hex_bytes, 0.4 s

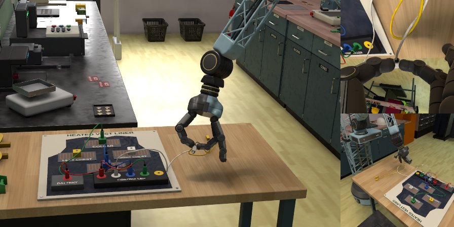R 106 730 1579, -22 91 -34, 97 19 -13, 6, tips 0 -16 157, 30 95 176, 0 13 159, -30 95 176. Base. Camera 1701, 1 36 93, 100 -4 0

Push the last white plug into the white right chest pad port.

97052F76392DA8825EFFF80082C7EA8008008008007BE7DB800800800800800800
